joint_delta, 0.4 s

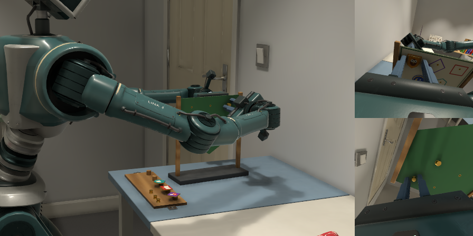R joints 64 20 -55 50 -36 66 -128, 611 -12 234, 2 100 0, -77 2 -64, 21. L joints 63 16 -47 44 137 -74 -88, 611 18 230, -2 -100 0, -100 2 0, 42. Torso joints 364. Base. Camera -292 -1390 522, 45 87 -20, 89 -46 1

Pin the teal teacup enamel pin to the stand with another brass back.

R497517505503503515499500 L485635451671493549675504 B500500500
